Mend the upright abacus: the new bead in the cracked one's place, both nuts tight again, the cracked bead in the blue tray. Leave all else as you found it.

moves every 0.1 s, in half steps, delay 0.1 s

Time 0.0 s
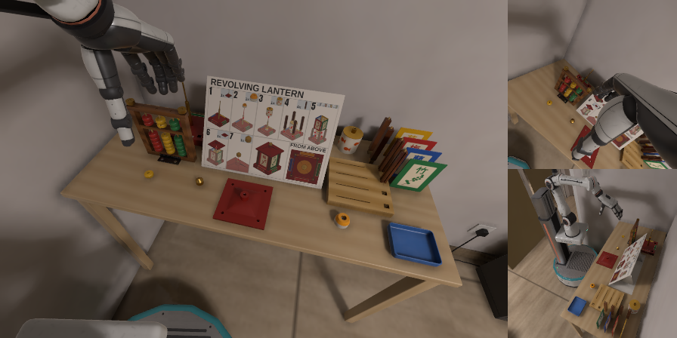C549 R447565344499600500501500600136t521485675i530648677m506649678r482650673l460647646e419518214

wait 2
Ri501500500m501500500r500485502l500497502
Ri503500500m502500500r501441491l502469509
Ri503500500m503500500r502416458l509424494
Rr503430425l510414454
Rr502469435l506446436
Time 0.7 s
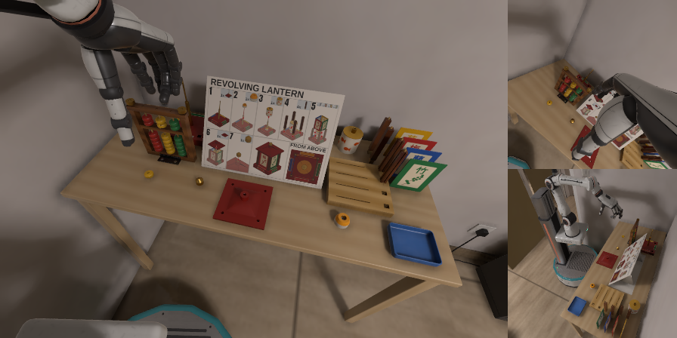C549 R447565344499600500501500600136t521485675i533648677m509649678r484562629l468569638e419518214

Rr501494470l501487452
R500500500i501500500r501500496l500501479
Ri501498501r501500496l501501492
R501504509500504500500t500506501i500491501m500494500l501500495
R501508521501510498500t500511502i500486501m500488500
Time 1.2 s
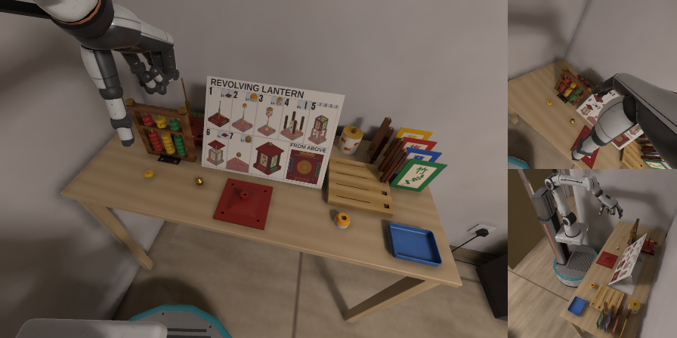C549 R447565344499600500502500600136t521486676i534645678m509648678r486557595l470555586e420518215

R502516539501516498500t500512501i500488500m500488500
R503520549500520500500t500513500i500490499m500488500
R502526558500524500500t500510500i500489500m500488500
R502528564503526499500t500511500i500488500m500488500
R503528568503528499500t500512500i500487500m500488500
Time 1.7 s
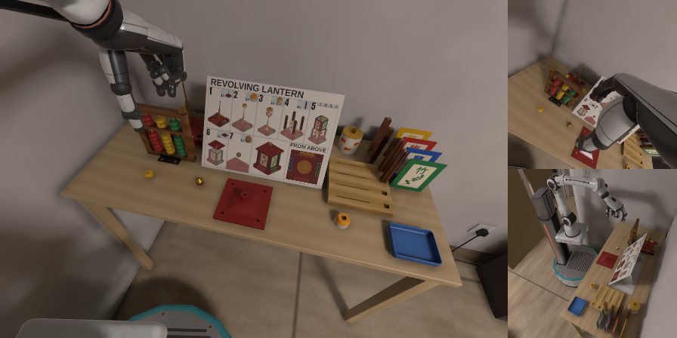C549 R448571356500600499520501598103t521503677i533626678m509629678r486557594l470555585e424516221

R505528569503528499500t500511500i500488500m500488500
R502530570503528499500t500510500i500488500m500488500
R503530568503528499500t500509500i500495500m500488500
R503528566503528499500t500510500i500495500m500495500
R503528566503528499500t500501500i500499500m501500500
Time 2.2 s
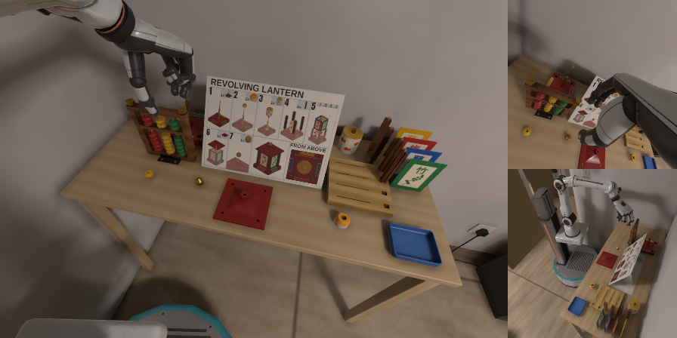C549 R449580377500600499547501588066t521521677i533609678m509609678r486557594l470555585e428515243

R503526560503526499500t500509499i500492499m500494499r500501498l500501498
R503526554503522499500t500501500i500499500m500497500r500501500l501500500
R503526543503518499500t500509499i500496500m500495499r500500499l501500500
R501524534503516499500t500499500i500503500m500501500r499500501l500500501
R501522523503510499500i500502500
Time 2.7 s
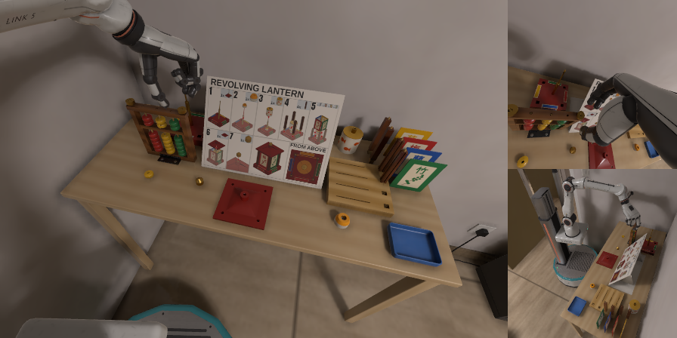C549 R449587390500600499563501578055t522528676i533604678m509606677r486557593l470555584e428517257

R501520511502504501500
R501512503502502501500
hold
R501500498
hold
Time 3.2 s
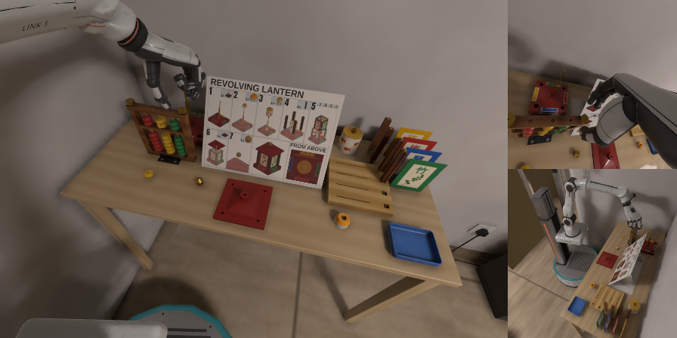C549 R449590393500600500566500575060t521526676i534607678m509607677r485557594l469556584e428518261

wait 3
R501496496
hold
hold
R501500496t500501500
R500514494t500506500i500494500m500495500
R499526491t500512500i500489500m500489500
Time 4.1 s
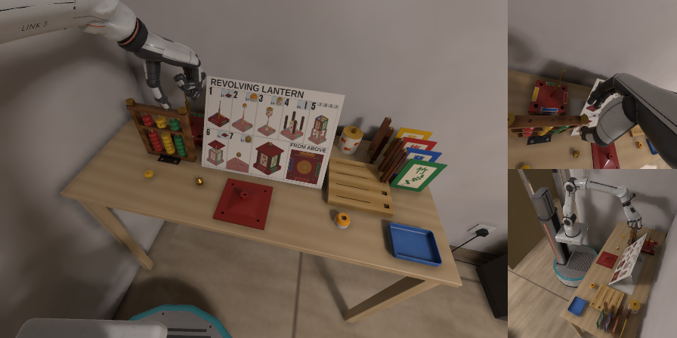C549 R449591392500600500566500575059t521526676i534607678m509607677r485557594l469556584e428518261

R498530493t500511500i500488500m500489500
R499524496t500510500i500488500m500489500
R501514498t500509500i500488500m500489500
R501506498t500509500i500488500m500489500
Rt500510500i500495500m500490500
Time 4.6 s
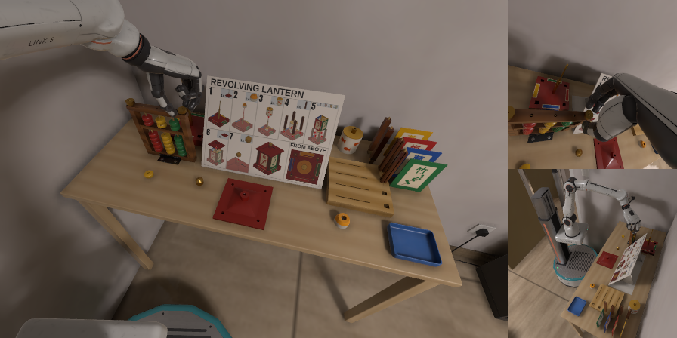C549 R449597391500600500566500575024t522543676i534588678m509589678r485557594l469556584e428518261

Rt500508500i500501499m500495500
Rt500499500i499496499m500500499
Rt500506497i499491498m500497498r500500498l501500498
Rt501513495i498488497m500493496r500500496l501501496
Rt501515495i498489497m499492497r500500496
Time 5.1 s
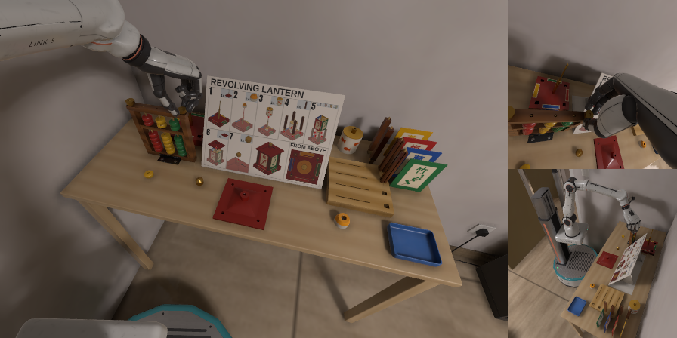C549 R449597392500600500566500575016t521547676i534585678m509584678r486557593l470556583e428518261

Rt502516495i498489497m499492497r500500496l501501496
R501498498500498500500t502518494i498488496m499491496r500500496l501501497
R501498498500484500500t502519494i497488496r500501496l501501497
R501498496500470500500r500501496l500501497
R501496496500464500500r500501496l500501497
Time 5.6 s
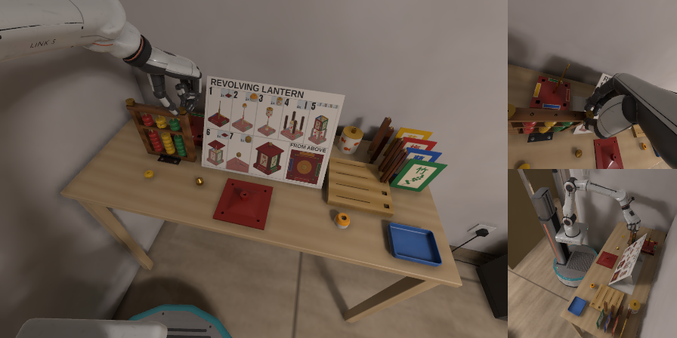C549 R449597392500600500559500580014t522548676i534584678m508583677r486557586l470558578e429517259

R501498496500462500500
R501498496500462500500i498488496r500501496l500501497
R501498496499462502500
R501498496499462502500
R501498496501464503500r499502498l500500499
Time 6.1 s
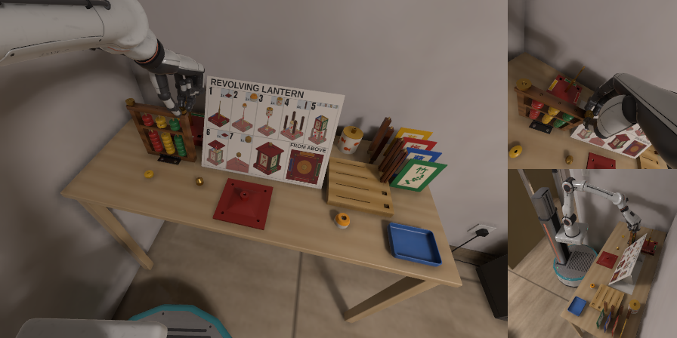C549 R449597392501600499528501596013t522549676i534584678m508583677r486559581l469559573e431517257

R501498496502478501500
hold
hold
R499498496499500502500t500514496i498491497m500494498
R499498496499498502500t500505499i499497499m500498499
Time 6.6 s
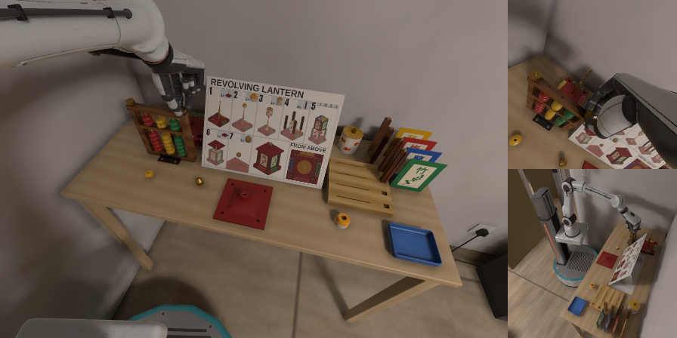C549 R449597392501600500514500599013t522549676i534584678m508583677r485560580l469559573e431517257

Rt500499500i500501500m500501500
R499498496500500500500t500498500i500501500
Rt500498500i500501500m500501500
R497498501t500498500i500501500m500502500
R491496522t500494500i499506499m500506499r500499502l500499502
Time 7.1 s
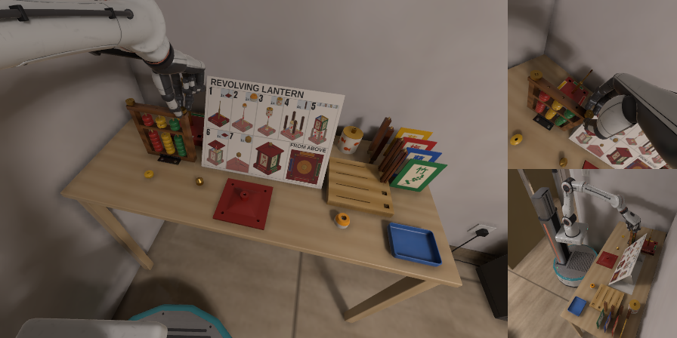C549 R449597391500600500514500599019t522547676i534587679m508585677r485560580l469559573e431517257

R485494539t500489500i499511499m501513500r501496504l500500504
R498494525t500491500i500509500m501511501r500498508l501497507
R517496499t500498499m501506501r500499506l502496506
R532496494r500500504l501498506
R532498504r500500503l501499504
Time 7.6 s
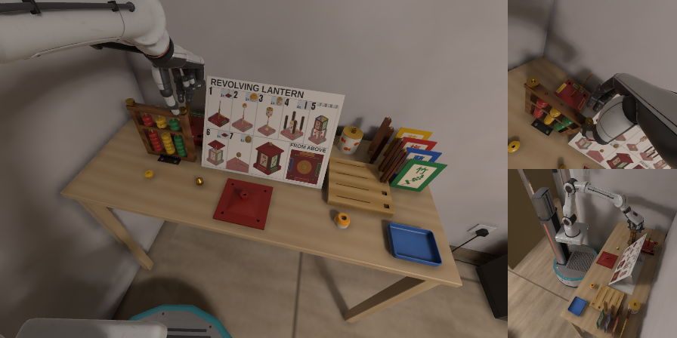C549 R450596396500600499514500599045t523531677i534598678m509598678r486557588l469555580e432518261

R527500519t499503500r500500503
R516500528t499504500r500500503l501500502
R500498532t500506500r500500503
R486498529t502508500r500500503l500500501
R473498518t505508500
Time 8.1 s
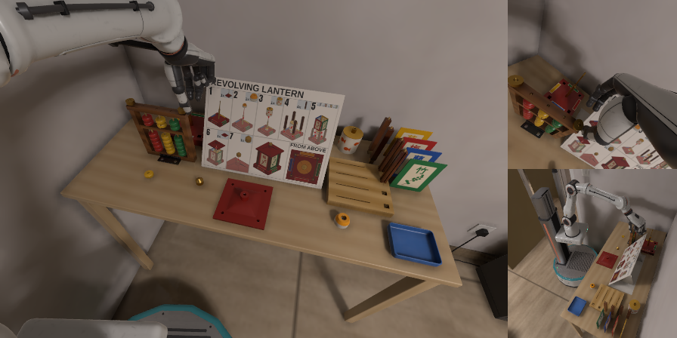C549 R454596402500600499513501599045t516531677i534598678m509598678r486557592l470556584e434521268

R464498507t507506500
R463500492t510502500
R463500477t513498501
R480498466t509492502
R497500463t505488503
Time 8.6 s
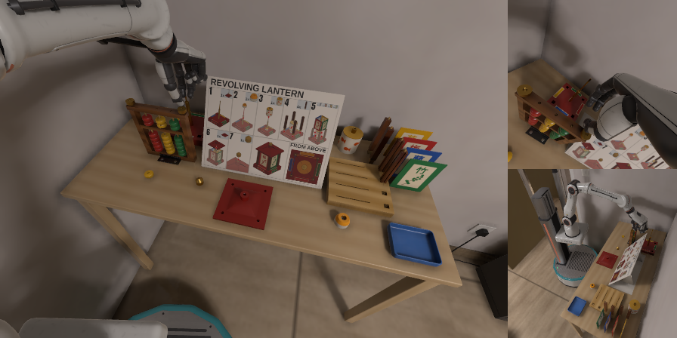C549 R447596401500600500513500599030t524546674i534598678m509598678r486557594l469555584e432519265

R513502466t501486502
R525502475t496489501
R533500490t494494500
R532498504t494498500
R526498517t495501500
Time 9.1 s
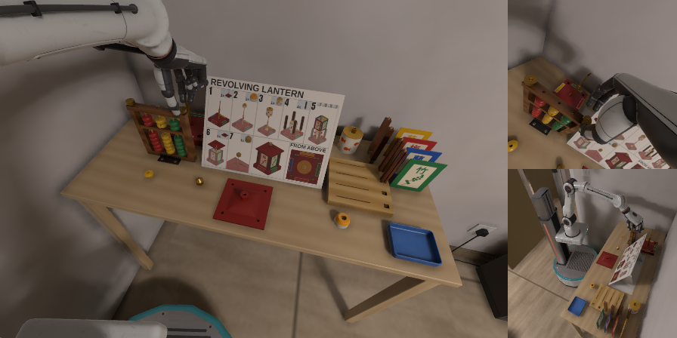C549 R451596396500600500514500599046t526530677i534598678m509598678r486557594l469555584e432518261

R515498526t496504500
R498498531t498506500
R486498529t500508499
R473498518t504510499
R464498507t507508499
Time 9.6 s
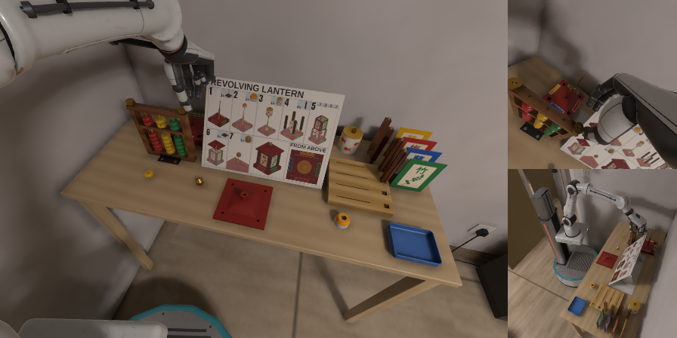C549 R454596402500600499513501599047t514529677i534598678m509598678r486557594l469555584e434520268

R463498492t510505500
R463498479t515502501
R471498467t518495502
R492498461t511487503
R514504465t505485503
